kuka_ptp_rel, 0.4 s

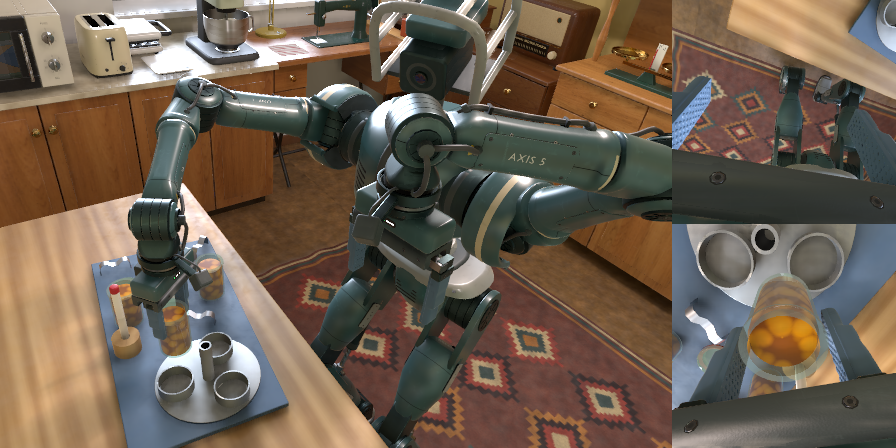R joints 107 20 -113 76 -69 78 -68, 538 -99 142, 0 0 -100, 88 48 0, 58. L joints -24 139 50 96 135 -97 40, 398 242 385, 0 0 -100, 0 -100 0, 110. Torso joints 340. Base. Camera 798 526 818, -58 -57 -58, -73 68 7

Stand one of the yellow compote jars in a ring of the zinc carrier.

R: PTP_REL {A1 -4.02, A2 -7.76, A3 0.10, A4 -10.04, A5 0.28, A6 -0.16, A7 1.21}
R: GRIP(48.3)
L: PTP_REL {A1 -0.02, A2 0.00, A3 -0.01, A4 0.11, A5 -0.02, A6 0.09, A7 0.07}
